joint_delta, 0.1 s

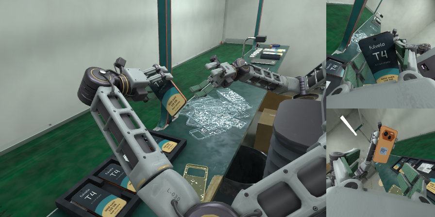R joints 18 46 -29 129 -77 31 12, 480 -3 306, 29 96 1, 53 -15 -84, 104. L joints 44 39 -25 91 -56 85 -6, 573 136 329, -16 -96 -23, -59 -9 80, 78. Torso joints 282. Camera 202 712 565, 47 -77 -43, -86 -52 -2

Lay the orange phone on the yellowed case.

R514559521516504543513500 L499521487536448520488486
